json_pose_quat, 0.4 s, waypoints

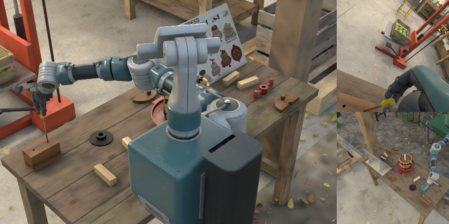R 772 -39 215, 0 0 -100, 98 -21 0, 9, tips 15 33 124, 23 56 125, 6 58 125, -10 41 59, -22 41 54. Base. Camera -553 642 1258, 57 -56 -59, -70 -71 0
{"arm": {"position": [0.772, -0.039, 0.215], "rotation": [0.001, -0.778, -0.628, -0.002], "gripper": 0.009, "thumb": [0.015, 0.033, 0.124], "index": [0.023, 0.056, 0.125], "middle": [0.006, 0.058, 0.125], "ring": [-0.010, 0.041, 0.059], "little": [-0.022, 0.041, 0.054]}, "base": [0.000, 0.000, 0.000]}

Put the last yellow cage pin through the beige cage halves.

{"arm": {"position": [0.759, -0.075, 0.261], "gripper": 0.000, "thumb": [0.015, 0.037, 0.123], "index": [0.023, 0.054, 0.124], "middle": [0.006, 0.055, 0.124], "ring": [-0.010, 0.041, 0.060], "little": [-0.021, 0.041, 0.055]}}
